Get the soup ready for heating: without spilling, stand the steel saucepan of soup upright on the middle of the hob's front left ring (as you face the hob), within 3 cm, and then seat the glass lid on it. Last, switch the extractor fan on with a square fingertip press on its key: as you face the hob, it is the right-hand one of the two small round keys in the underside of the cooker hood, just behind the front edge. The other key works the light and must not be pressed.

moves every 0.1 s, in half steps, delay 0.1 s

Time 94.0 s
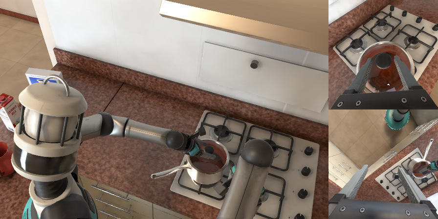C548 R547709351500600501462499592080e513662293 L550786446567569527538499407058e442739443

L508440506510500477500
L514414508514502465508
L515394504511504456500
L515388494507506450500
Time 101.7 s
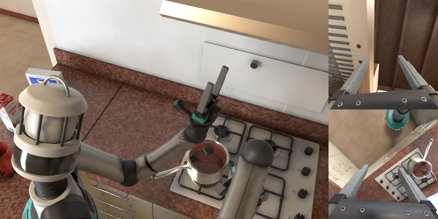C548 R547709351500600501462499592080e513662293 L532646410515401504446488416079e469744395

L500500500
hold
hold
L500500500
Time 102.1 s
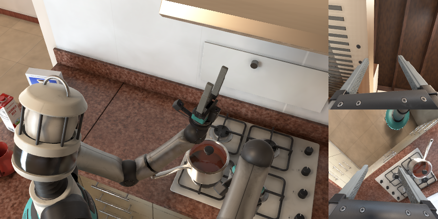C548 R547709351500600501462499592080e513662293 L532646410515401504446489416079e469744395

hold
hold
hold
hold
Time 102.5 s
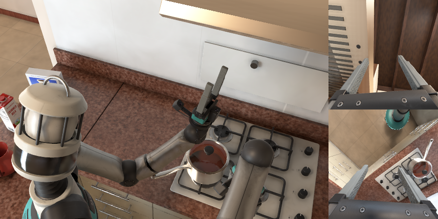C548 R547709351500600501462499592080e513662293 L532646410515401504446489416079e469744395

hold
hold
hold
hold
